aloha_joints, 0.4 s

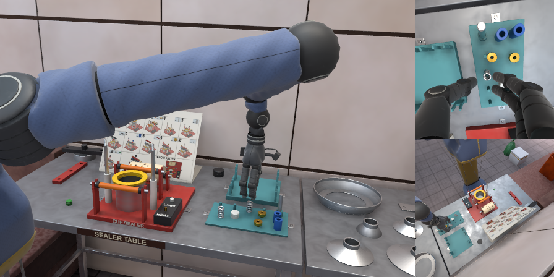R joints 125 64 -143 98 -68 12 -50, 696 -618 90, 0 0 -100, -98 18 0, 30, tips 0 -27 176, 15 26 178, -15 26 178. Torso joints 610. Base. Camera -452 -700 659, 93 20 -32, 22 -97 4
[2.174, 1.112, -2.490, 1.704, -1.178, 0.202, -0.881, 0.20, 0.000, -0.027, 0.176, 0.015, 0.026, 0.178, -0.015, 0.026, 0.178, 0.610, 0.000, 0.000, 0.000]

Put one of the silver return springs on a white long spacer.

[2.070, 1.152, -2.375, 1.705, -1.204, 0.142, -0.894, 0.15, 0.000, -0.025, 0.176, 0.015, 0.023, 0.178, -0.015, 0.024, 0.178, 0.612, 0.000, 0.000, 0.000]
